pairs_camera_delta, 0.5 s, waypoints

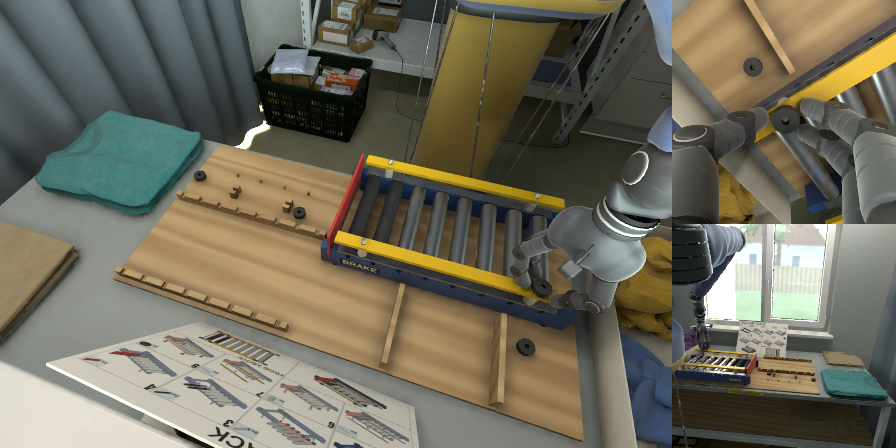R 348 103 567, 0 59 81, -57 -66 48, 31, tips 0 -28 177, 15 26 178, -15 26 178. Base. Camera 653, 0 -59 -81

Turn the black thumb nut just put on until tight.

position x=+2 y=-2 z=+1 rotation rx=-0.1 ry=-34.1 rz=-46.2 grip=-1 thumb thumb_x=+0 thumb_y=+0 thumb_z=+0 index index_x=+0 index_y=-1 index_z=+0 middle middle_x=+0 middle_y=+0 middle_z=+0 | base forward=+0 left=+0 turn_left=+0.0
